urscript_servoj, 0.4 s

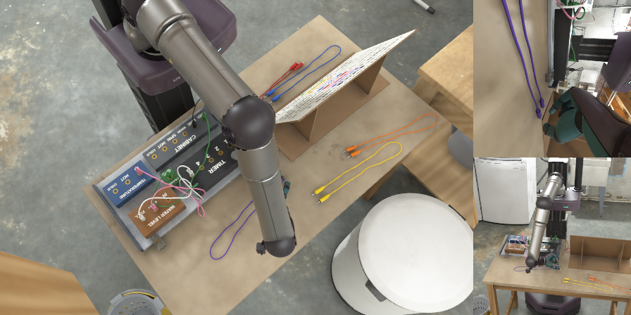R joints 3 91 -8 60 34 92 127, 435 68 26, -15 79 -60, -99 -14 5, 11, tips 15 29 124, 15 65 125, 6 43 74, -10 40 66, -21 39 59. Torso joints 866. Base. Camera 696 -234 1149, -33 21 -92, 63 77 -5
servoj([0.0566, 1.5947, -0.1361, 1.0456, 0.5970, 1.5987, 2.2084])
rq_move(227)
set_thumb([0.015, 0.029, 0.124])
set_index([0.015, 0.065, 0.125])
set_middle([0.006, 0.043, 0.074])
set_ring([-0.010, 0.040, 0.066])
set_little([-0.021, 0.039, 0.059])
set_torso([0.866])
set_base([0.000, 0.000, 0.0000])

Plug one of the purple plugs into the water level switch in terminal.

servoj([0.0781, 1.6893, -0.1252, 0.9440, 0.6036, 1.6198, 2.2055])
rq_move(226)
set_index([0.015, 0.066, 0.125])
set_base([0.000, 0.000, -0.0001])
